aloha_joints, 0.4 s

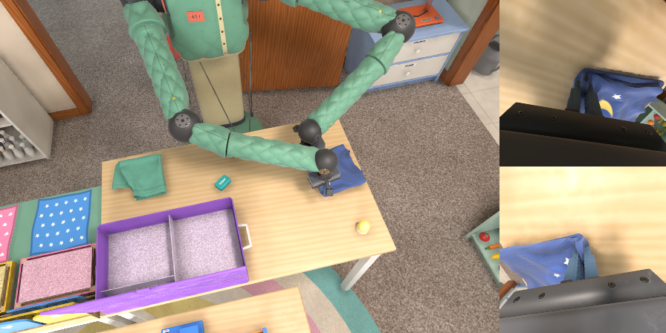R joints 71 -6 -90 63 -105 78 61, 789 323 814, -2 10 -100, 14 -99 -10, 8. L joints 78 57 -103 114 70 -76 70, 655 309 814, -1 10 -100, -14 99 10, 9. Torso joints 728. Base. Camera 1376 -23 2048, -52 6 -85, 19 98 -5
[1.353, 0.996, -1.804, 1.993, 1.229, -1.335, 1.215, 0.08, 1.238, -0.099, -1.573, 1.093, -1.836, 1.356, 1.063, 0.07, 0.728, 0.000, 0.000, 0.000]

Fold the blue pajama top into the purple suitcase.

[1.404, 1.048, -1.781, 2.036, 1.278, -1.382, 1.183, 0.04, 1.282, -0.120, -1.549, 1.104, -1.811, 1.399, 1.084, 0.05, 0.730, 0.000, 0.000, -0.001]
